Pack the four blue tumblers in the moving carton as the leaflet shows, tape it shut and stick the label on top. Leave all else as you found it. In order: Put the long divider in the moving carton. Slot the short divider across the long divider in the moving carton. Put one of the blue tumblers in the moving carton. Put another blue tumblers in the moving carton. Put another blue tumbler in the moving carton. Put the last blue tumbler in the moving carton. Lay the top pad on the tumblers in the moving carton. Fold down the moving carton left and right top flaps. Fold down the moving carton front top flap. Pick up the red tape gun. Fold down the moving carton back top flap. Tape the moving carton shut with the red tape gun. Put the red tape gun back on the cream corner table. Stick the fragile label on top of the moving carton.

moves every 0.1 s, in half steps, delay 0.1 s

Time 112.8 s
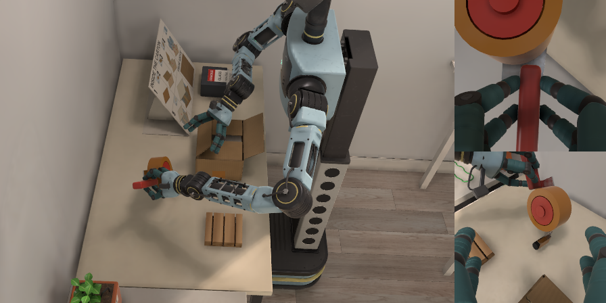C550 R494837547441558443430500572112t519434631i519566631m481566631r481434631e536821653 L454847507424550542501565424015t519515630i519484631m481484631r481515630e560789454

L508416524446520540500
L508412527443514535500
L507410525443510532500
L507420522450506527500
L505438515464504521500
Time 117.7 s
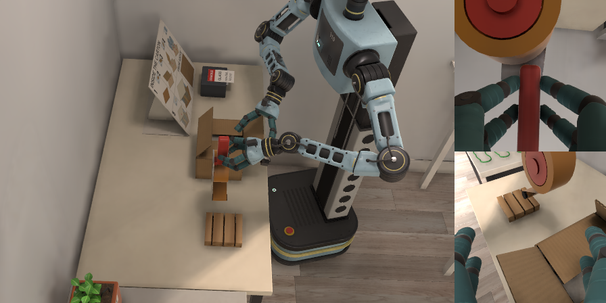C550 R541850561458557430414500551112t519434631i519566631m481566631r481434631e559824676 L513823517409540505499509400015t519515630i519484631m481484631r481515630e634790488

R462500503500500506500 L502494504
R446472502499500510500 L499486510
R434460504499500513500e466474501 L497474521500502503500
R421462503501500517500r500504502e465470500 L489452541502504504500
R415470503501502520500r500507503e466472498 L482430560503506506500
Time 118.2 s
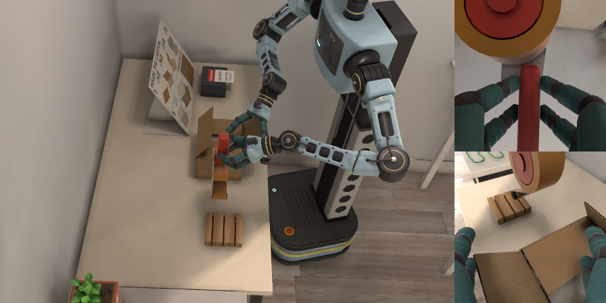C550 R530848561455554429414495551112t519434631i519566631m481566631r481428628e554820677 L512820519408539505498509400015t519515630i519484631m481484631r481515630e633791488

R414488502501502517500r500509504 L475410575502506507500
R420508505r500509504 L474402585502506507500
R438530502498500493500r500509504 L475402594502506510500
R461548504496500480500r500509503 L478408603502506510500
R480558504489500482500r500508503 L482420611500506508500
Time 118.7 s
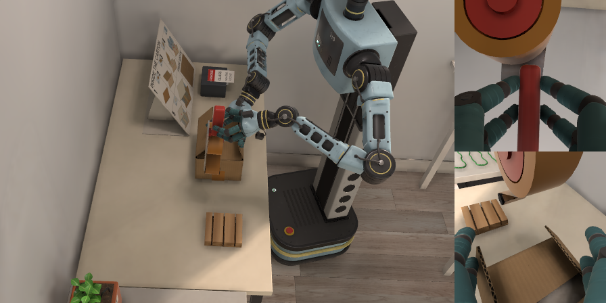C550 R513849561452552429414491551112t519434631i519566631m481566631r481433631e549816676 L507801536407535509494510401015t519515630i519484631m481484631r481515630e619799491

R492564506486500492500 L485434619t499475488i501541471m501541469r501463476
R500562508477500504500 L489452629499504504500
R505556510472500512500 L492466635499502504500
R507548510465500520500 L495482637497500503500
R509540511461500524500 L500490639
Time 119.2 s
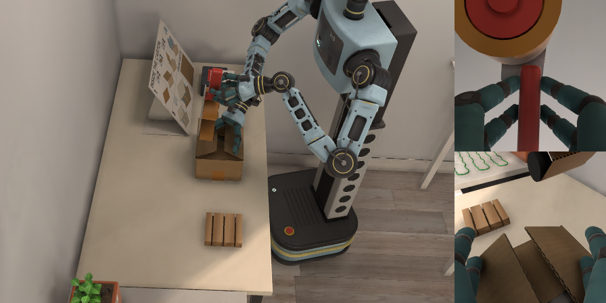C550 R511860562454541421414501551112t519434631i519566631m481567631r481437632e561825677 L504790563406532511491508401015t518515630i519484631m481484631r481515630e594810507

R510534510467500521500m500499501r500502501 L502496639499498501500
R509530511478502515500 L502498636499498501500
Rr500498499 L501500634497498500500
R503518506r500496498 L502504633
Rr500495498 L511520627499500499500
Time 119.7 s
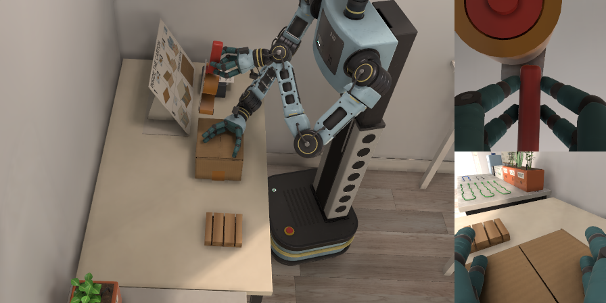C550 R512863563450519415414500551112t519434631i519566631m481566631r481440634e578833673 L504789591405532508493506400015t518516630i519484631m481484631r481515630e580813527

Rm500499500r500494497 L521542612501500496500
Rr500493497 L534570581505500491500
Rr500493497 L544596552510500490500
Rr500492497 L543610527510500490500
Rr500492497 L534614510508500491500
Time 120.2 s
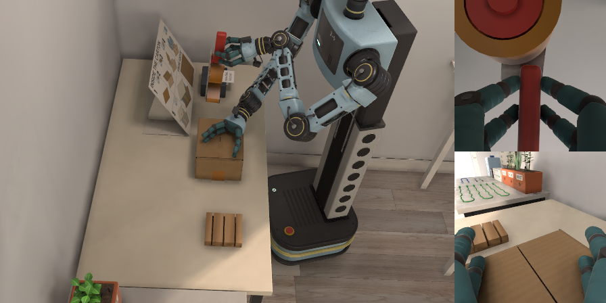C550 R511863563449518416415500552112t519434631i519566631m481565632r481438632e579833671 L509801614407535508495507400015t518516630i519484631m481484631r481515630e577817544

R506514503501498499500m500501500r500491497 L521610501505500494500
Rm500502499r500490496 L511604494
Rr500490496 L505580491
Rr500489496 L503554491
Rr500488495 L503528494
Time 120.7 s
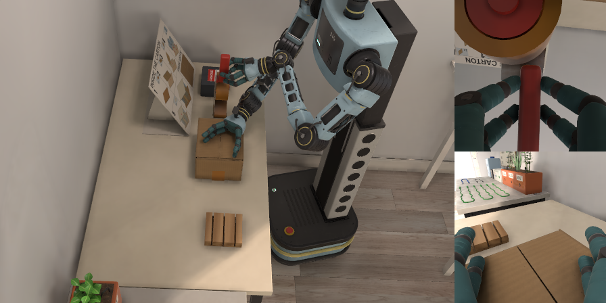C550 R511863563449517416414500552112t519434631i519566631m481565631r481438632e579833671 L514826614408539508496511401015t518516630i519484631m481484631r481515630e588824539

Rm500503499 L503510497
Rr500488494
Rr500487494
Rm500504499
Rr500487494
Rr500487494
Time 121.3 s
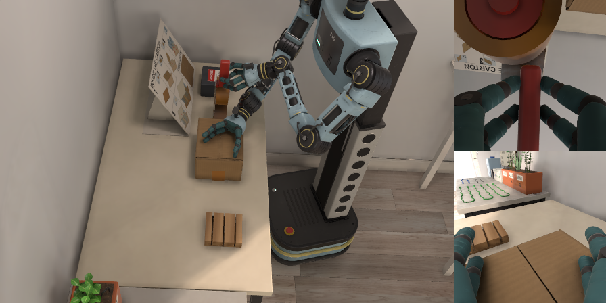C550 R511863564449517416414500552112t519434631i519566631m481565632r481435631e579833672 L514829614408539509495511401015t518516630i519484631m481484631r481515630e588824539

Rr500487494 L500498497
Rm500504498r500487494 L500496494
Rm500505498
hold
Rr500488494
hold
Rm500505497
L501500496
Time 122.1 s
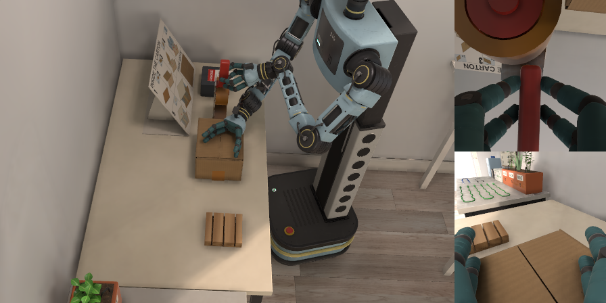C550 R511863564449517416414500551112t519434631i519566631m481565632r481433631e579833672 L514829613408539509495511401015t518516630i519484631m481484631r481515630e588824538

Rm500506497 L501500487500500497500
Rr500490495 L502500480497500497500
L502500477487500496500
Rr500491496 L502498480480500498500
Rm500506498 L502494486477500498500
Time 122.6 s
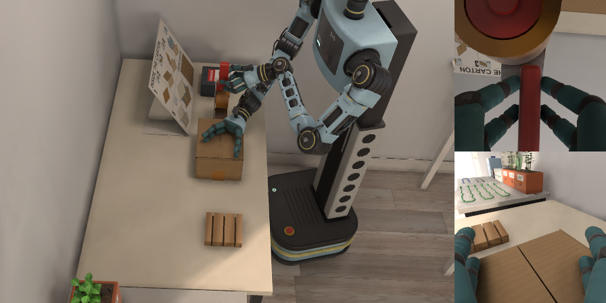C550 R511863563450517415414500551112t519434631i519566631m481565631r481432630e579833672 L514829610409541506495505400015t518515630i519484631m481485630r481516631e588824536

L501488487480498501500
Rm500507498r500492496 L501474484490498502500t500475487i500540472m500538471r500460473
L499460480499498501500t500474487i500539473m500536473
Rm500507497r500493496 L499450477503500500500i500539474m500535475r500458472e488486483
R504514501 L500452473506500500500
